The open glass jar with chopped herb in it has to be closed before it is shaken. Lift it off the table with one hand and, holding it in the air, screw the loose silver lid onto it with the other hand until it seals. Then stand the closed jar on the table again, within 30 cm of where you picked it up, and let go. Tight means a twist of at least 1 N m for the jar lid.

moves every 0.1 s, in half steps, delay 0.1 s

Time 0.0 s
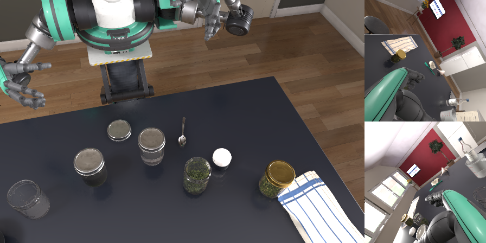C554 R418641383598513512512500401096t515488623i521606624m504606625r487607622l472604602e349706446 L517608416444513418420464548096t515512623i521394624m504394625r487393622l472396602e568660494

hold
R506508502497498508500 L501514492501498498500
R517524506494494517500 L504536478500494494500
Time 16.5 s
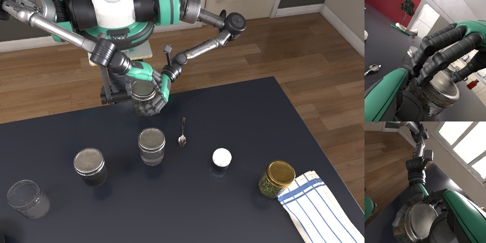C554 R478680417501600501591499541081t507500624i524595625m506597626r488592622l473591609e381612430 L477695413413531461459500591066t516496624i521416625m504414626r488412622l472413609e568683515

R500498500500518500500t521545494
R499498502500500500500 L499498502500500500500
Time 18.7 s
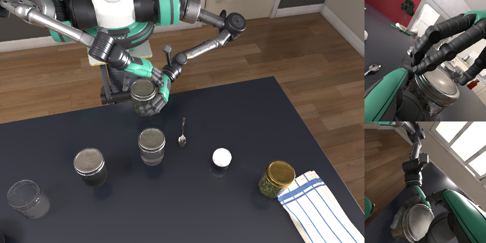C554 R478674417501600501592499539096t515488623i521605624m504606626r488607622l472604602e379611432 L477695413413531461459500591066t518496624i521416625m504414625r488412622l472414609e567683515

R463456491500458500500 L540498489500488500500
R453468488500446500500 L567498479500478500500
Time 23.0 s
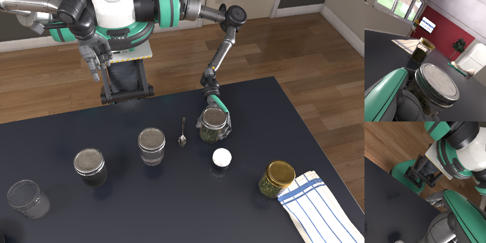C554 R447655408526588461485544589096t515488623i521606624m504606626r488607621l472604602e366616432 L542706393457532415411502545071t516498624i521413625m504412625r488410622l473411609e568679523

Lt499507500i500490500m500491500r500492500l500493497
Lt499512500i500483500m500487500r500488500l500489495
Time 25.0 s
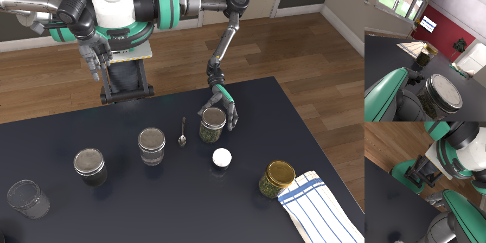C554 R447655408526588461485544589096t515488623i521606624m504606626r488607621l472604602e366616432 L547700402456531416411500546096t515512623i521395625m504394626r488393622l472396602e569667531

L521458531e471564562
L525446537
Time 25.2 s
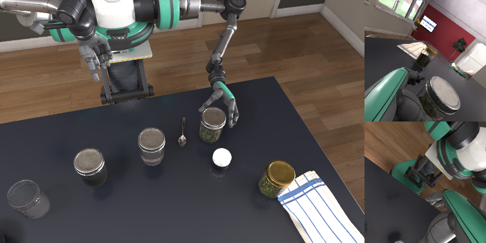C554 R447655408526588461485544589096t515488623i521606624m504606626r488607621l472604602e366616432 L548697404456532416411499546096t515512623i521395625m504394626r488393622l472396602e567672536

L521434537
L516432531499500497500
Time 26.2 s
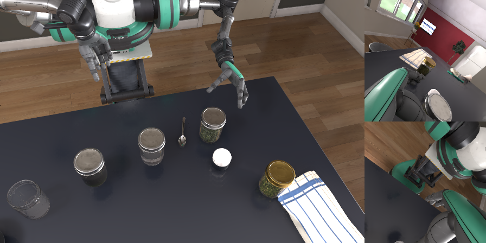C554 R447655408526588461485544589096t515488623i521606624m504606626r488607621l472604602e366616432 L552682413457531416411500546096t515512623i521395625m504394626r488393622l472396602e561677548

hold
hold
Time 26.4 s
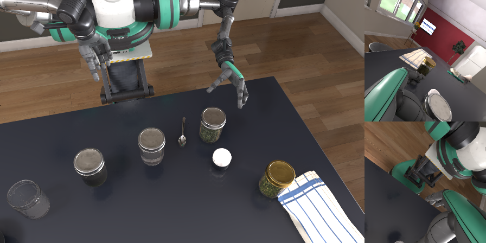C554 R447655408526588461485544589096t515488623i521606624m504606626r488607621l472604602e366616432 L552682413457531416411500546096t515512623i521395625m504394626r488393622l472396602e561677548

hold
hold
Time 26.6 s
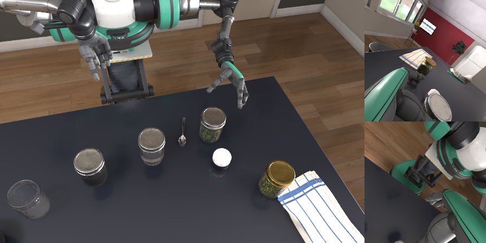C554 R447655408526588461485544589096t515488623i521606624m504606626r488607621l472604602e366616432 L552682413457531416411500546096t515512623i521395625m504394626r488393622l472396602e561677548

done
